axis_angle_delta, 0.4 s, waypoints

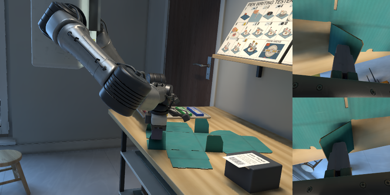R 374 -134 52, -1 23 -97, 5 -97 -23, 0. L 362 59 51, 1 -22 -97, 6 -97 23, 0. Base. Camera 336 -1218 422, -1 98 -21, 100 2 6

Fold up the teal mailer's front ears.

right position: -0.2 2.3 -3.5; rotation: -1.00 -0.04 0.00 8.9; gripper: 0.0
left position: 0.2 -2.2 -3.5; rotation: 1.00 0.08 0.00 8.4; gripper: 0.0
base: 0.0 0.0 0.0
